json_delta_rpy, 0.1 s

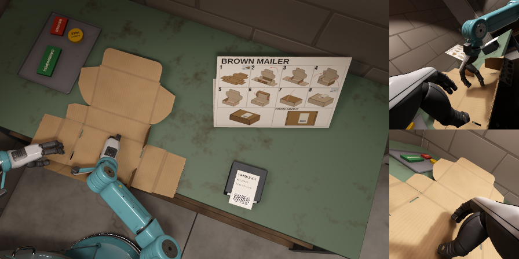R 510 43 859, 1 23 -97, 100 5 2, 61, tips 15 8 124, 21 83 125, 5 85 125. L 419 183 942, 28 -34 -90, -72 55 -44, 55, tips 15 -12 125, 21 -81 126, 4 -83 126. Base. Camera 324 -338 2173, 27 10 -96, 36 -93 0

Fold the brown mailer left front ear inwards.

{"right": {"position": {"x": -0.1, "y": 0.2, "z": -9.1}, "grip": 0.65}, "left": {"position": {"x": -9.3, "y": 7.8, "z": -1.6}, "rotation": {"roll": -3.7, "pitch": 0.0, "yaw": 5.6}, "grip": 0.52}}
